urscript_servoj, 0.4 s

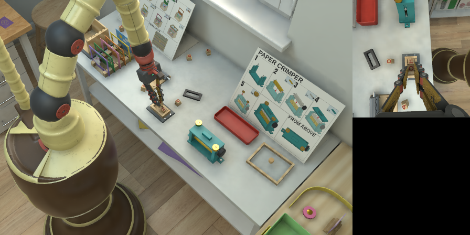R joints -16 32 16 122 -55 21 -29, 463 42 835, 6 -29 -96, -99 -16 -1, 17. Torso joints 258. Camera -84 -877 2254, 32 46 -83, 82 -57 0
servoj([-0.2845, 0.5552, 0.2725, 2.1228, -0.9627, 0.3669, -0.5136])
rq_move(222)
set_torso([0.258])

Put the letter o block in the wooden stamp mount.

servoj([-0.2850, 0.5704, 0.2931, 2.1021, -0.9932, 0.3595, -0.4805])
rq_move(255)
